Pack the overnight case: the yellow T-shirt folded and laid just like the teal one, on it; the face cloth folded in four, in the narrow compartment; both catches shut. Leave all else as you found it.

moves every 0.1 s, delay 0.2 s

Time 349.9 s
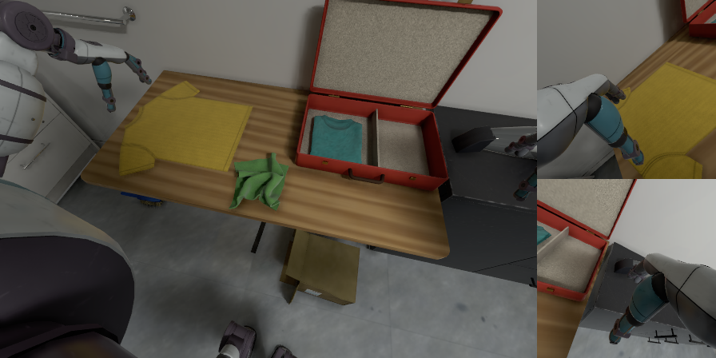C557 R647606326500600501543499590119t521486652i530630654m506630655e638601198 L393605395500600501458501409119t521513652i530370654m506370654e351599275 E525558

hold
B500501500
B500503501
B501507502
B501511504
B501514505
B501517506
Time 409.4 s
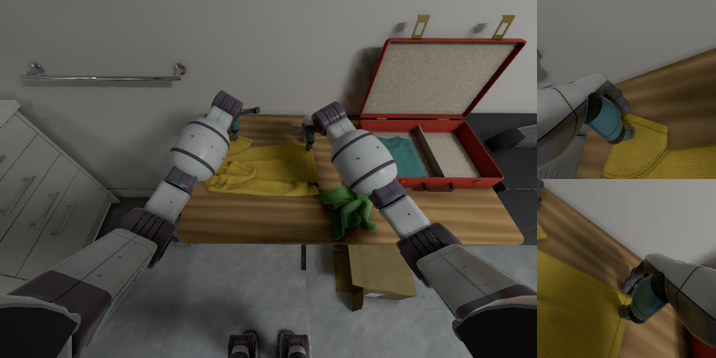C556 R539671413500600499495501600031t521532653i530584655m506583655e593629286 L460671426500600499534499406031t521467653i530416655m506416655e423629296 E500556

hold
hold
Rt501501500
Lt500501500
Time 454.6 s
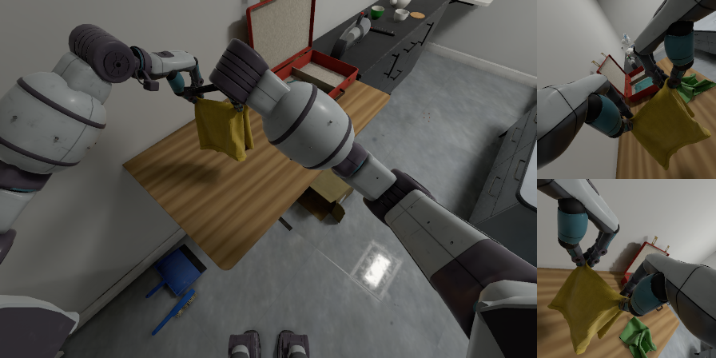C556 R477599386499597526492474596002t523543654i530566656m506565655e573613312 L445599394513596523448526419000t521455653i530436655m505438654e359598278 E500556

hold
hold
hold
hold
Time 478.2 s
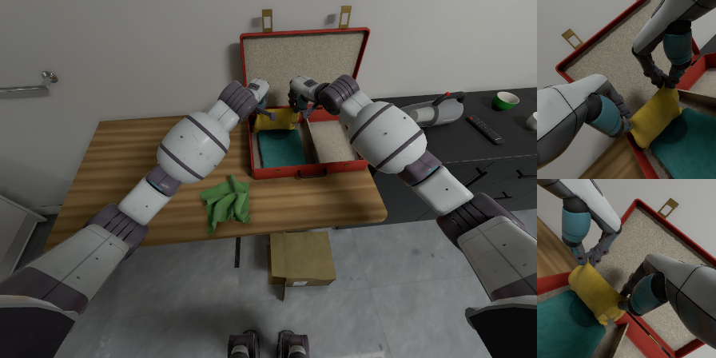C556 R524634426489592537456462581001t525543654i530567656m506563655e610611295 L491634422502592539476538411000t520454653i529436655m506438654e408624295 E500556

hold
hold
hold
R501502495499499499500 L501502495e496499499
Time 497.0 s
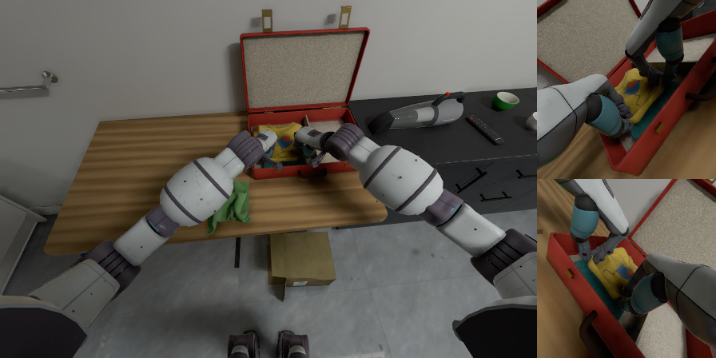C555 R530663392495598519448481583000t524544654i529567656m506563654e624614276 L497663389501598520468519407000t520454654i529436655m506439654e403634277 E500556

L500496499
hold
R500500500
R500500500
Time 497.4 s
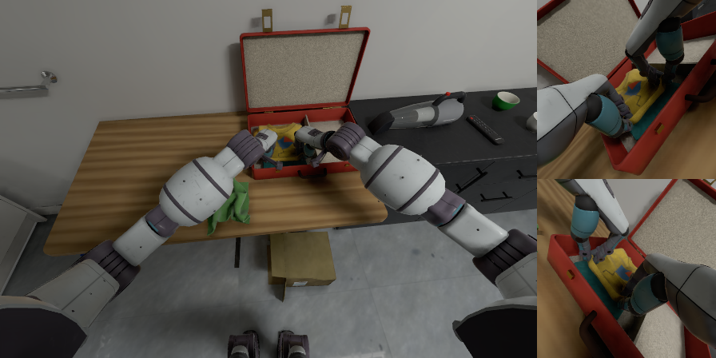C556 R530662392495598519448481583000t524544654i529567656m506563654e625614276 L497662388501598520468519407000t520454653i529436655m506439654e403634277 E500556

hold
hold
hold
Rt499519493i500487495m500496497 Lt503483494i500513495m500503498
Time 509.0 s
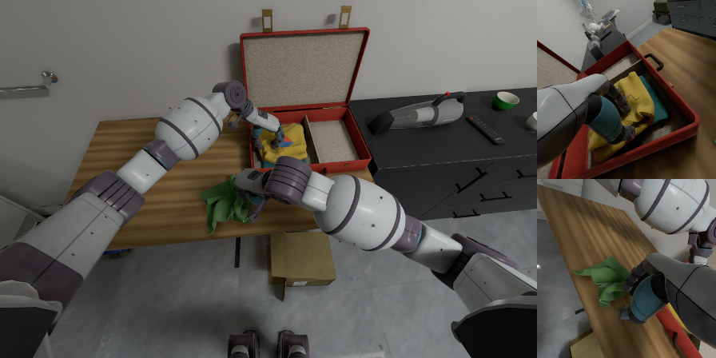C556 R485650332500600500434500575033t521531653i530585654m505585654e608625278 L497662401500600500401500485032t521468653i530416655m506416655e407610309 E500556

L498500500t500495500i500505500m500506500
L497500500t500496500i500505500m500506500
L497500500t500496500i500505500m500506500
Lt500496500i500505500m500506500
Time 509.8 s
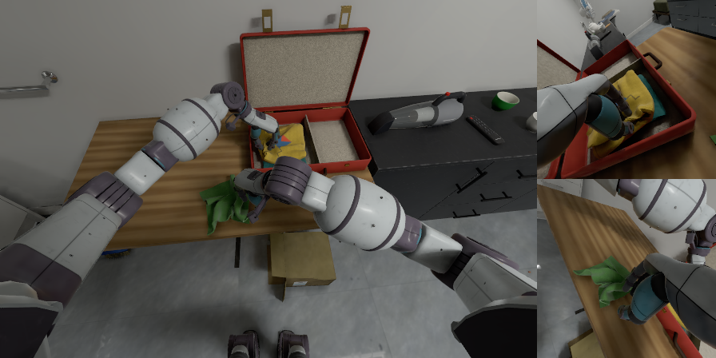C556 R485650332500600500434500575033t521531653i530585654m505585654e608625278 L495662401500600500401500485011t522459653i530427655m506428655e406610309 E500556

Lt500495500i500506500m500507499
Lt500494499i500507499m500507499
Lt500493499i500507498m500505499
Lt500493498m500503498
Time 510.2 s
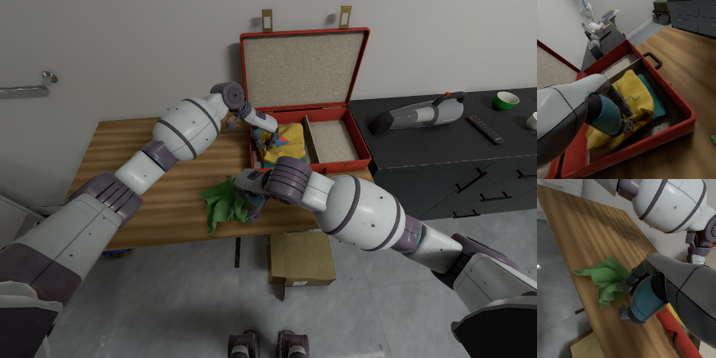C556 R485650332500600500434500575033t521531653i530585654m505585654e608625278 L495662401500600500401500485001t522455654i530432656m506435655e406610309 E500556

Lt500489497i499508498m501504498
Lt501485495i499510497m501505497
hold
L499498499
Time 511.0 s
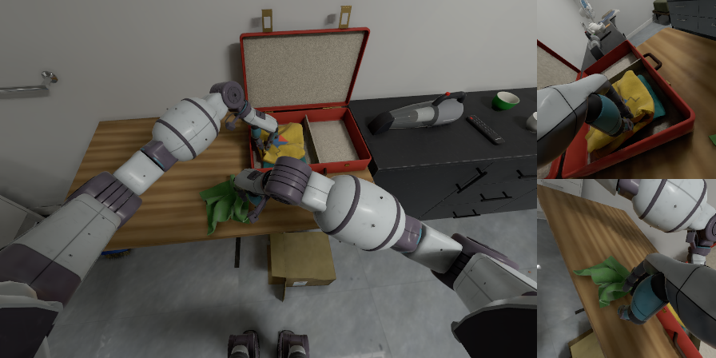C556 R485650332500600500434500575033t521531653i530585654m505585654e608625278 L495661401500600500401500485000t521455654i530436655m506436655e405610308 E500556

L498497495
L498499493
L498500492
L497500491
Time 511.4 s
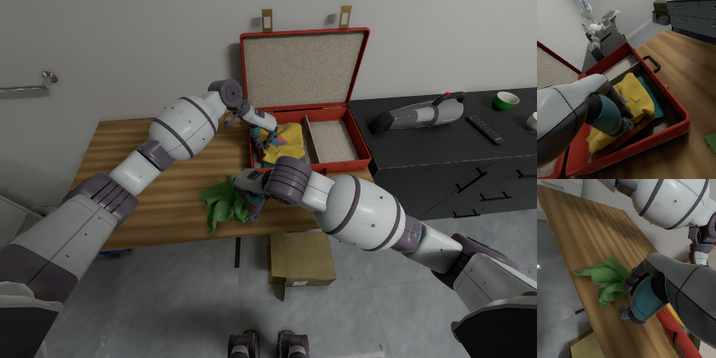C556 R485650332500600500434500575033t521531653i530585654m505585654e608625278 L494659399500600500401500485000t521455654i530436655m506436655e403610308 E500556

L498500491
L498499492
L498500493
L499500496
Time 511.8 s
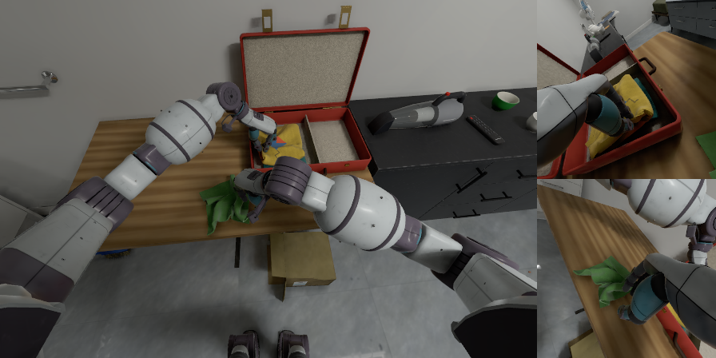C556 R485650332500600500434500575033t521531653i530585654m505585654e608625278 L493659396500600500401500485000t521455654i530436655m506436655e401611305 E500556

L500501498499500500500
hold
L500500500
hold
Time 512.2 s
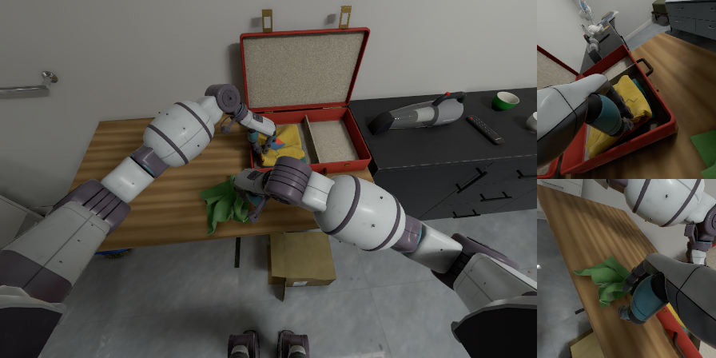C555 R485650332500600500434500575033t521531653i530585654m505585654e608625278 L493659394500600500401500485000t521455654i530436655m506436655e399611304 E500556

hold
L501502501500501500500
L502503502500503500500
L504504503500504500500
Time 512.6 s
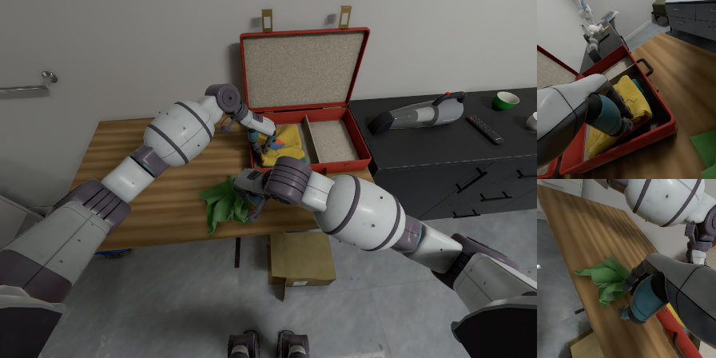C556 R485650332500600500434500575033t521531653i530585654m505585654e608625278 L493659394500600500401500485000t521455654i530436655m506437655e399611304 E500556

L505504503500504500500
L505504503500504500500
L505503503500504500500
L505502504500504500500
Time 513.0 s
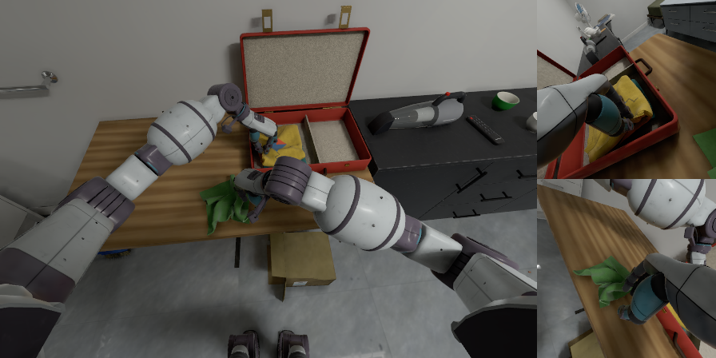C556 R485650332500600500434500575033t521531653i530585654m505585654e608625278 L494660395500600500401500490000t521455654i530436655m506437655e402611306 E500556

L504502503500503500500
hold
hold
L500500500
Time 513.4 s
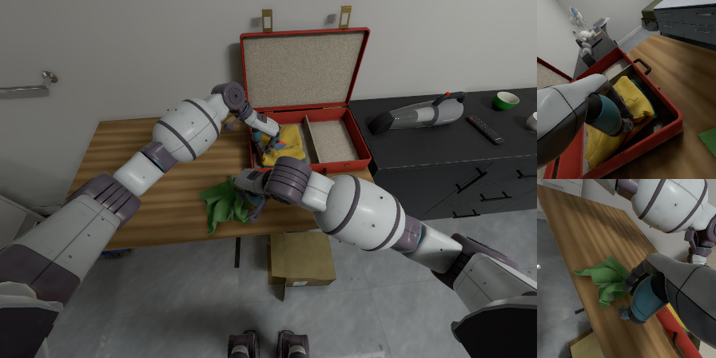C556 R485650332500600500434500575033t521531653i530585654m505585654e608625278 L496661396500600500400500495000t521455654i530436655m506437655e405610308 E500556

hold
Lt501485496
Lt501491497i500502499m500500499
Lt501501498i500491500m500490499
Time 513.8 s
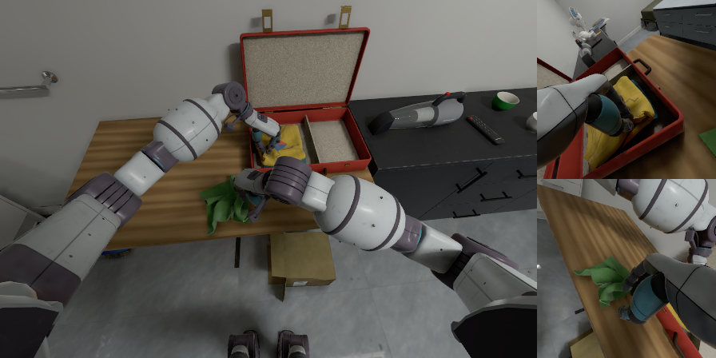C555 R485650332500600500434500575033t521531653i530585654m505585654e608625278 L496661396500600500400500495000t521455654i530436655m506437655e405610308 E500556

Lt500508499i500484501m500483501
Lt500510499i500483499m500484500
hold
Lt500504500i500495499m500497499
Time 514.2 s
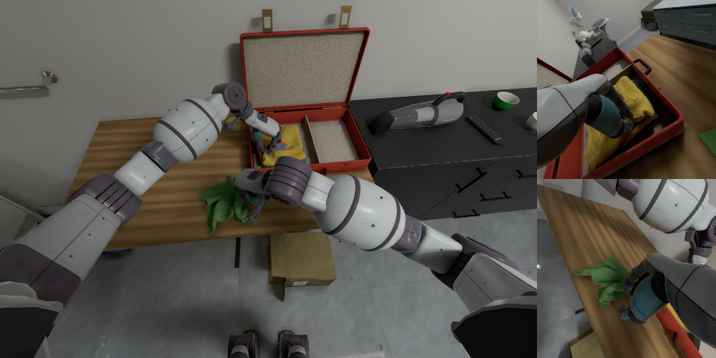C556 R485650332500600500434500575033t521531653i530585654m505585654e608625278 L496661396500600500400500495006t521456653i530431655m506428654e405610308 E500556

Li500499500
hold
hold
L501499500
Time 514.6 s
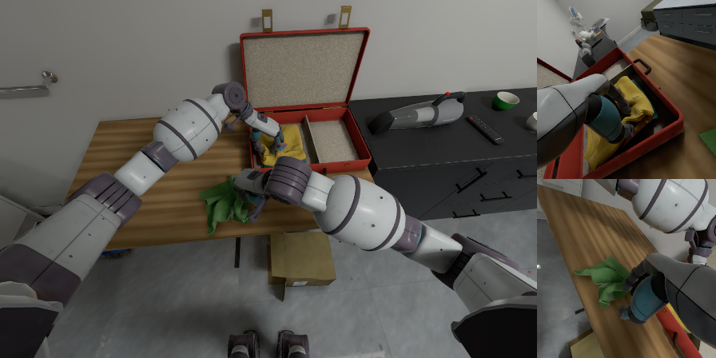C556 R485650332500600500434500575033t521531653i530585654m505585654e608625278 L496661396500600500400500495025t521465653i530419655m506419654e405610308 E500556

hold
L501498500
L501497500
L501496500
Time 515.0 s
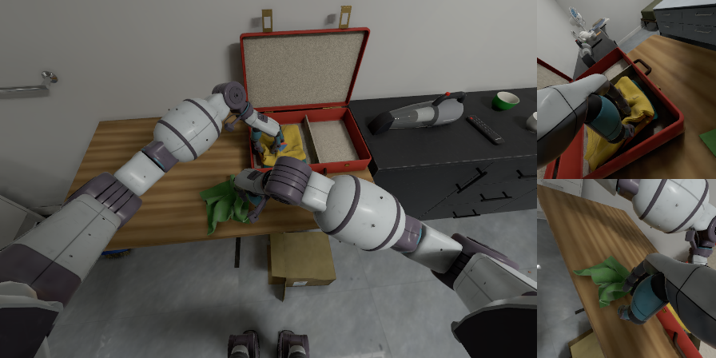C556 R485650332500600500434500575033t521531653i530585654m505585654e608625278 L497661396500600500400500495025t521465653i530419655m506420654e405610308 E500556

L500493500e496495503
L499490500
L499486500
L500485499
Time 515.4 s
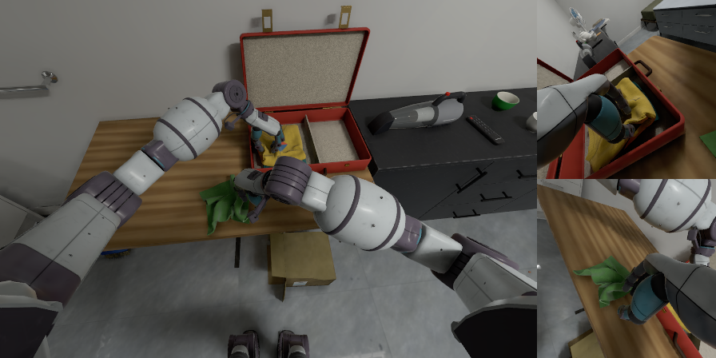C556 R485650332500600500434500575033t521531653i530585654m505585654e608625278 L497660396500600500400500495025t521465653i530419655m506419654e405610309 E500556

L499485499
L498487498
L497489497500496500500
L496491497500493500500
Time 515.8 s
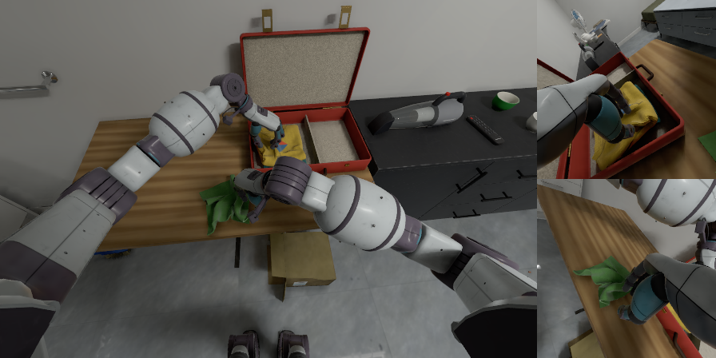C556 R485650332500600500434500575033t521531653i530585654m505585654e608625278 L496653396500600500400500495025t521465653i530419655m506419654e403607310 E500556

L493492495500491500500
L492492493500490500500
L489493490500490500500
L487494488500490500500
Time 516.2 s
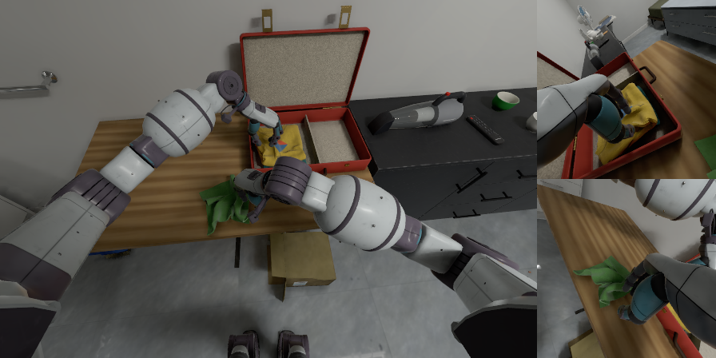C556 R485650332500600500434500575033t521531653i530585654m505585654e608625278 L495649394500600500401500487025t521465653i530419655m506419654e399607308 E500556

L485494486500491500500
L483493485500491500500
L482494483500490500500
L480495482500490500500
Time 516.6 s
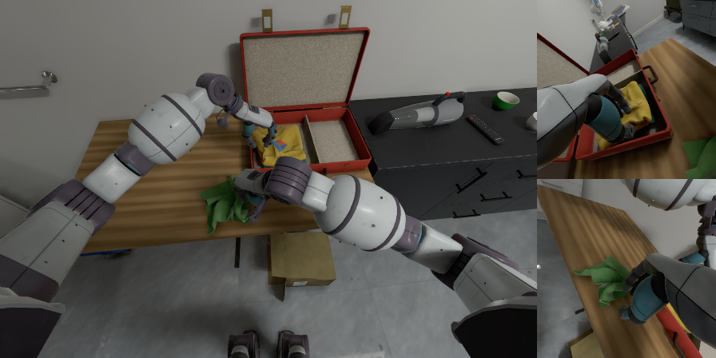C556 R485650332500600500434500575033t521531653i530585654m505585654e608625278 L490646390500600500404500473025t521465653i530419655m506419654e391609302 E500556

L478496480500491500500
L476496479500491500500
L475497478500490500500
L474498476499490500500
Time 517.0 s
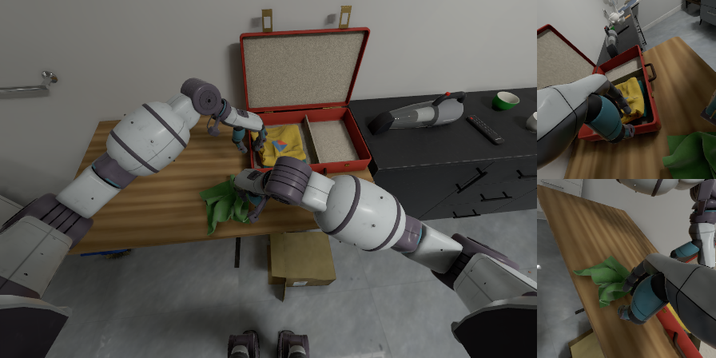C556 R485650332500600500434500575033t521531653i530585654m505585654e608625278 L481644382500600500408500460025t521465653i530419655m506419654e381609293 E500556

L472498475499491500500
L473498476500492500500
L482500484500494500500
hold
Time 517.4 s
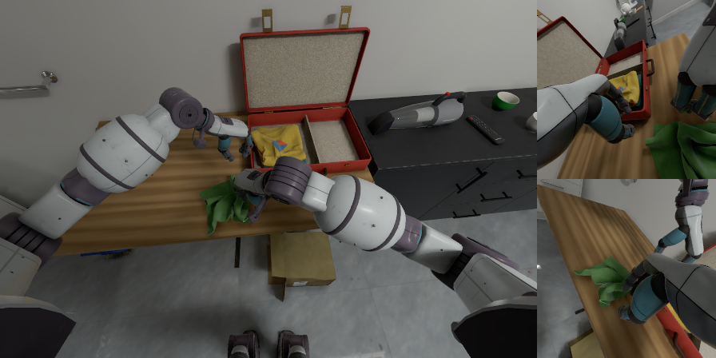C556 R485650332500600500434500575033t521531653i530585654m505585654e608625278 L470643372500600500415500448025t521465653i530419655m506419654e369608281 E500556

hold
hold
hold
L504500504500502500500t500502500i500498500m500498500
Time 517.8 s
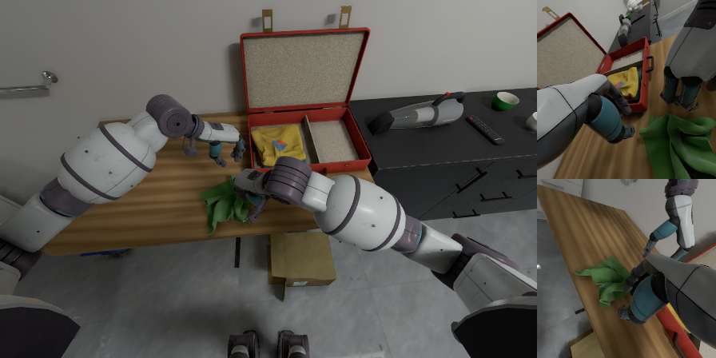C555 R485650332500600500434500575033t521531653i530585654m505585654e608625278 L466643368501600500418501443025t521465653i530419655m506419654e365607276 E500556

L509500509500503500500t500505500i500495500m500494500
L513500514500503500500t500509500i500491500m500491500
L514500517500504500500t500511500i500489500m500489500
L515500518500504499500t500512500i500489500m500489500
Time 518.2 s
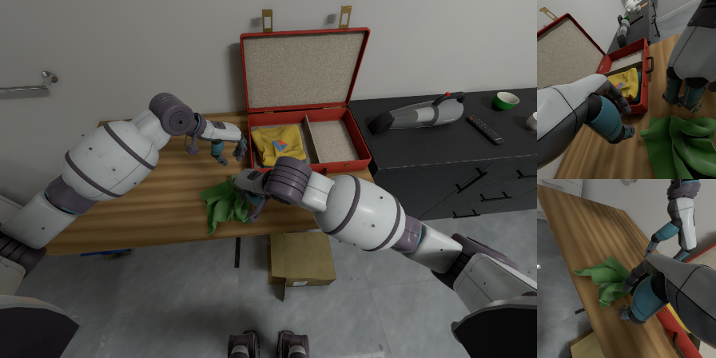C555 R485650332500600500434500575033t521531653i530585654m505585654e608625278 L468643370500600500416501445029t521467653i530418655m506417654e367608278 E500556

L515500518500504499500t500512500i500489500m500489500
L516500518500505499500t500512500i500489500m500489500
L517500520501506499500t500511500i500489500m500489500
L517500522501506500500t500511500i500489500m500489500
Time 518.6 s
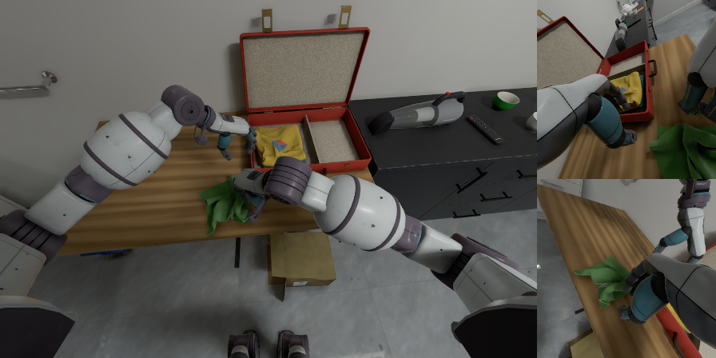C556 R485650332500600500434500575033t521531653i530585654m505585654e608625278 L474643377501600500414501450055t521480653i530404655m506404654e373609285 E500556

L518500522501505499500t500511500i500489500m500489500
L518500523501505499500t500509500i500491500m500491500
L518501523501506499500
L519500523501506499500
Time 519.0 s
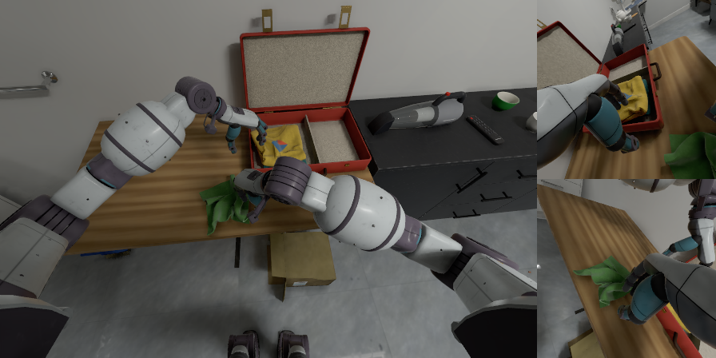C556 R485650332500600500434500575033t521531653i530585654m505585654e608625278 L481643386502600500410502457083t521493653i530390655m506390654e382609294 E500556

L518500523501506499500
L517501523500506499500
L517501523500507499500
L517501522501507499500
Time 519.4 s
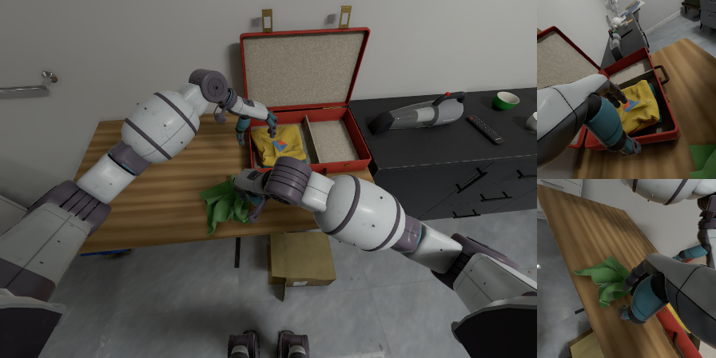C556 R485650332500600500434500575033t521531653i530585654m505585654e608625278 L489643396504600501406504465094t521499653i530385655m506385654e392608303 E500556

L517501522501506500500
L516501522501505499500
L516502522501505499500
L515506523501505499500
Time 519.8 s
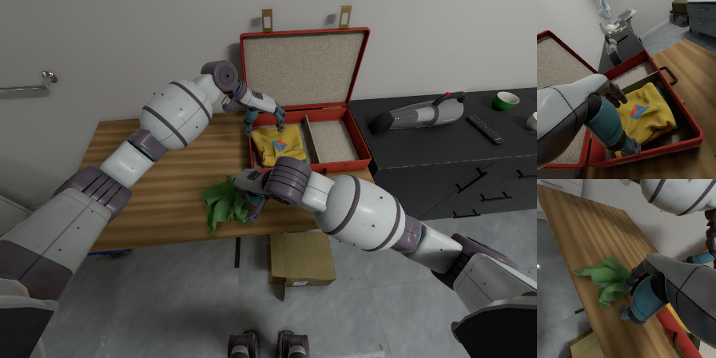C556 R485650332500600500434500575033t521531653i530585654m505585654e608625278 L496644405505600500403505474094t521499653i530385655m506385654e403605311 E500556

L516510523501504499500
L514515522501503498500
L512518518501503498500
L507518512501503499500
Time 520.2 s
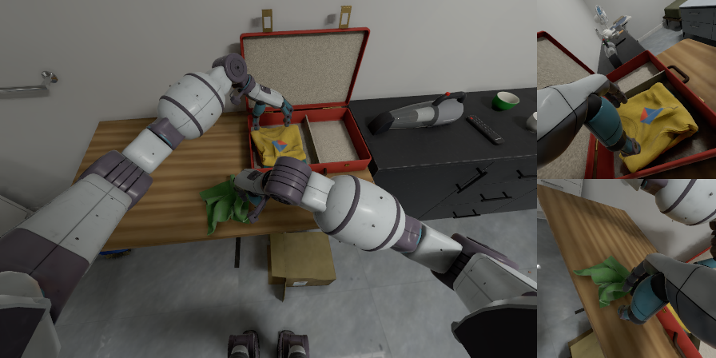C556 R485650332500600500434500575033t521531653i530585654m505585654e608625278 L502646415506600501402506481094t521499653i530385655m506385654e414602318 E500556

L504517506501502499500
L501518501
L500519500
L499518500
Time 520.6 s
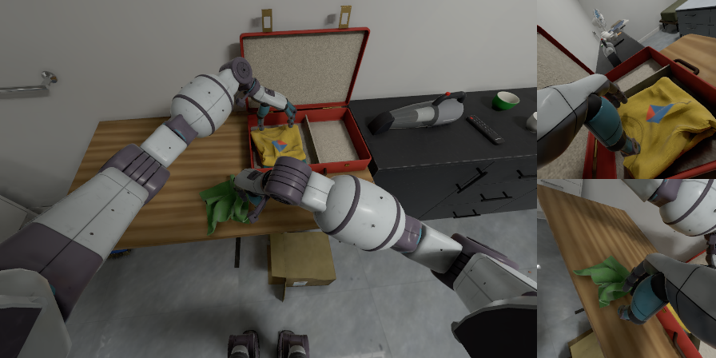C556 R485650332500600500434500575033t521531653i530585654m505585654e608625278 L506653420509600501401509485094t521499653i530385655m506385654e423602321 E500556

L500516500
L500510500
hold
hold
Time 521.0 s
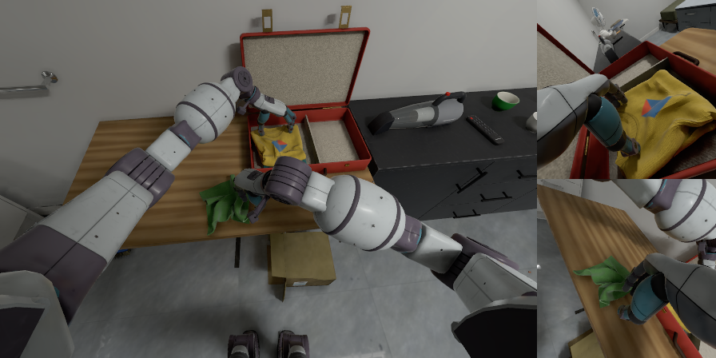C556 R485650332500600500434500575033t521531653i530585654m505585654e608625278 L506661420509600501401509485094t521499653i530385655m506385654e425604320 E500556

hold
L500502500
L500503500
hold
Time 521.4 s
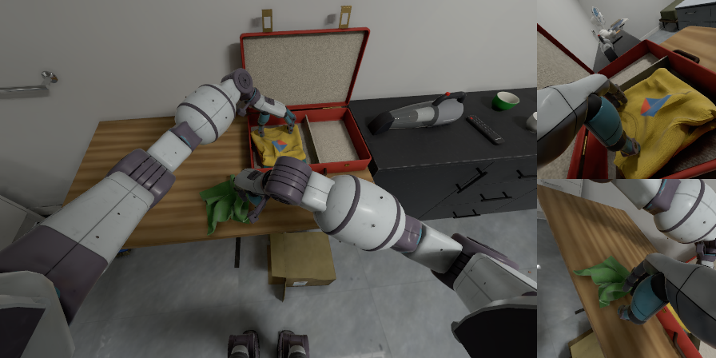C555 R485650332500600500434500575033t521531653i530585654m505585654e608625278 L506662420509600501401509485094t521499653i530385655m506385654e425604320 E500556

hold
Lt501501500
hold
L500501500
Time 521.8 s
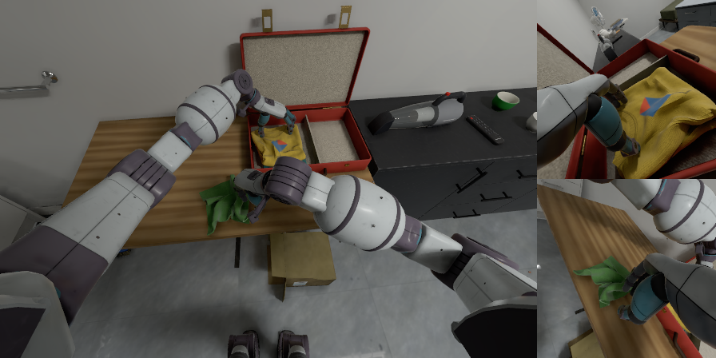C556 R485650332500600500434500575033t521531653i530585654m505585654e608625278 L506662420509600501401509485094t521499653i530385655m506385654e425604320 E500556

L500502500
L501503500
hold
L500501500
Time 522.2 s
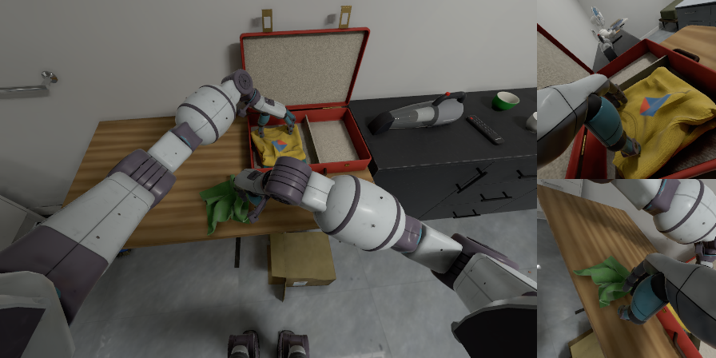C556 R485650332500600500434500575033t521531653i530585654m505585654e608625278 L506663420509600501401509485094t521500653i530385655m506385654e425604320 E500556

Lt501499500
hold
hold
L500502500
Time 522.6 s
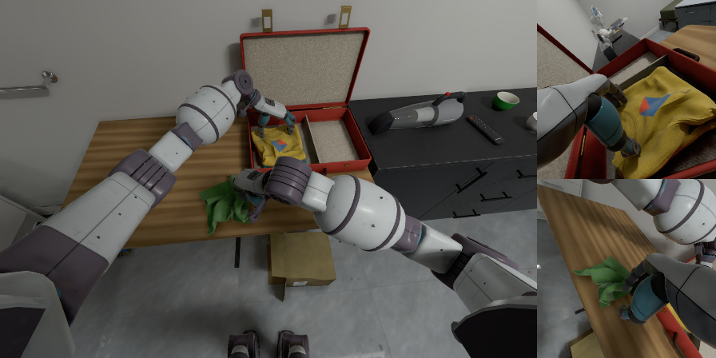C555 R485650332500600500434500575033t521531653i530585654m505585654e608625278 L506663420509600501401509485095t521500653i530385655m506385654e426604320 E500556

L500503500
hold
Lt500499501
hold
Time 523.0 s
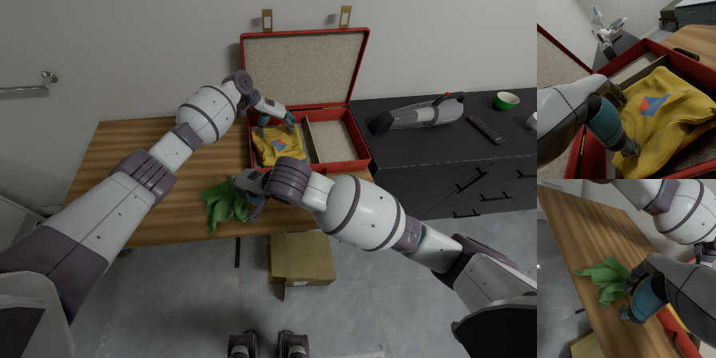C555 R485650332500600500434500575033t521531653i530585654m505585654e608625278 L506663420508600501401508485094t521500653i530385655m506385654e426604320 E500556

hold
L501502500
R500500501 L502502501500501499500t500501500m500501500
L504502501500502499500t500497500i500502500m500502500
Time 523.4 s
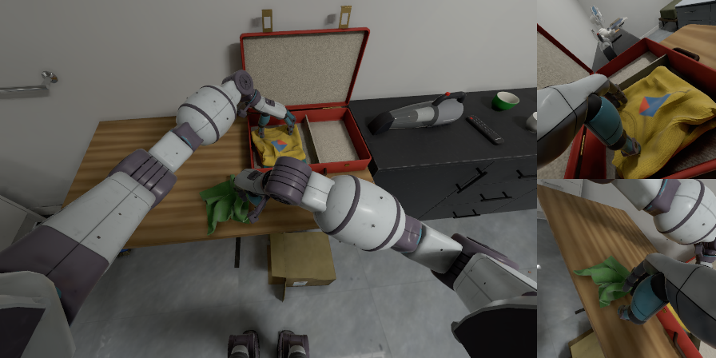C555 R485650332500600500434500575033t521531653i530585654m505585654e608625278 L506663420508600501401508485094t521500654i530385655m506385654e426604320 E500556

L505502502t500493500i500504500m500503500
L505502502500502499500t500490501i500505500m500503500
L505502502i500504500m500503500
L506502502501502499500t500493500
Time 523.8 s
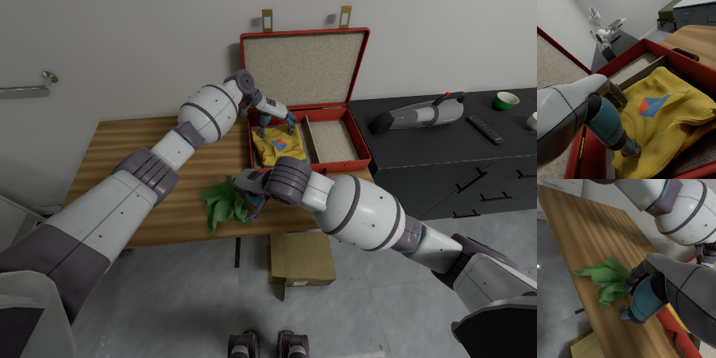C555 R485650332500600500434500575033t521531653i530585654m505585654e608625278 L507663420508600501401508487094t521501653i530387655m506387654e427604321 E500556

L507502502501502499500t500496500i500501500
L507502502500502499500t500497500
L506502503500502499500m500501500
L504502502500502499500
